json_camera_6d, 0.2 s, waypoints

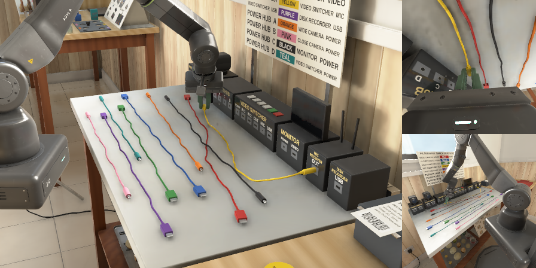R 10 -93 1488, 1 64 77, -100 -1 2, 11. Camera 534, 0 -92 -40
{"arm": {"position": [0.010, -0.093, 1.488], "rotation": [-0.020, 0.770, -0.638, -1.000, -0.008, 0.020], "gripper": 0.011}}

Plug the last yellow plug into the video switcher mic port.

{"arm": {"position": [-0.006, -0.117, 1.462], "rotation": [-0.097, 0.767, -0.634, -0.994, -0.044, 0.100], "gripper": 0.000}}
